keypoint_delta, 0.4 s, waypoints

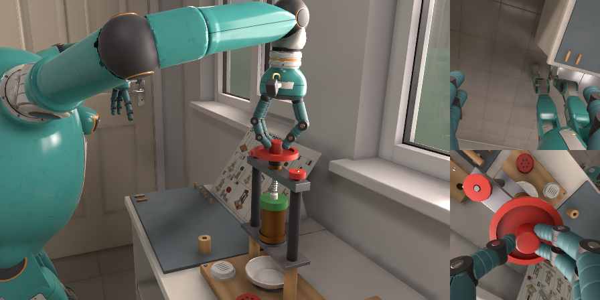R 108 179 721, -3 100 3, -93 -4 37, 17, tips 0 -16 145, 12 18 146, -12 17 146. L -374 234 1345, 0 100 0, 57 0 -82, 126, tips 0 75 145, 12 -74 147, -12 -74 147. Base. Camera 521, 0 27 96, 100 -1 0

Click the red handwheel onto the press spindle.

R500510500486499506514500495t500527486i500479491m500477490 L500500500 B500500500
